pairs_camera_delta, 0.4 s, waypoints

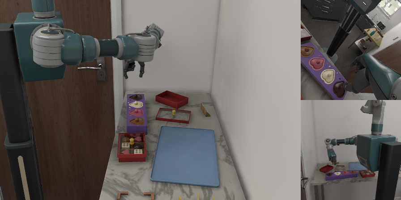R -80 -117 1535, -2 91 41, -95 11 -30, 36, tips 15 11 124, 15 81 125, 6 44 74, -10 40 66, -22 39 60. Base. Camera 716, 1 -91 -42

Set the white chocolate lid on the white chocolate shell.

position x=-1 y=-5 z=+1 rotation rx=+0.0 ry=+0.0 rz=+0.0 grip=-1 thumb thumb_x=+0 thumb_y=+1 thumb_z=+0 index index_x=+0 index_y=+0 index_z=+0 middle middle_x=+0 middle_y=+0 middle_z=+0 ring ring_x=+0 ring_y=+0 ring_z=+0 little little_x=+0 little_y=+0 little_z=+0 | base forward=+0 left=+0 turn_left=+0.0
